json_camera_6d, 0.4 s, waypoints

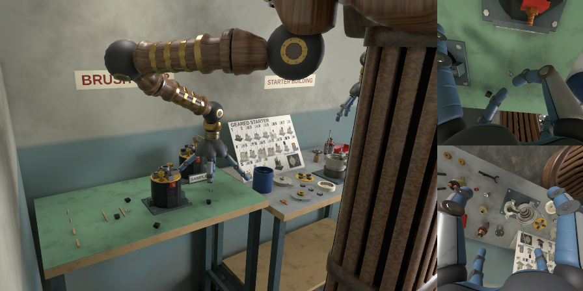R 692 -135 1500, -3 95 31, -99 2 -16, 195, tips 0 -110 179, 109 0 179, 0 109 179, -109 0 179. L -30 140 1243, -3 95 31, 8 -30 95, 20, tips 0 20 163, 146 0 157, 0 -20 162, -146 0 157. Base. Camera 1373, 3 -95 -31
{"right": {"position": [0.692, -0.135, 1.500], "rotation": [0.162, 0.309, -0.937, -0.986, 0.022, -0.164], "gripper": 0.195, "thumb": [0.000, -0.110, 0.179], "index": [0.109, 0.000, 0.179], "middle": [0.000, 0.109, 0.179], "ring": [-0.109, 0.000, 0.179]}, "left": {"position": [-0.030, 0.140, 1.243], "rotation": [-0.996, -0.051, 0.068, 0.080, -0.302, 0.950], "gripper": 0.020, "thumb": [0.000, 0.020, 0.163], "index": [0.146, 0.000, 0.157], "middle": [0.000, -0.020, 0.162], "ring": [-0.146, 0.000, 0.157]}, "base": [0.000, 0.000, 0.000]}

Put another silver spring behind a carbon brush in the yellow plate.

{"right": {"position": [0.692, -0.135, 1.500], "rotation": [0.162, 0.309, -0.937, -0.986, 0.022, -0.164], "gripper": 0.195, "thumb": [0.000, -0.110, 0.179], "index": [0.109, 0.000, 0.179], "middle": [0.000, 0.109, 0.179], "ring": [-0.109, 0.000, 0.179]}, "left": {"position": [-0.031, 0.183, 1.259], "rotation": [-0.997, -0.054, 0.057, 0.071, -0.308, 0.949], "gripper": 0.021, "thumb": [0.000, 0.020, 0.163], "index": [0.146, 0.000, 0.157], "middle": [0.000, -0.020, 0.162], "ring": [-0.146, 0.000, 0.158]}, "base": [0.000, 0.000, 0.000]}
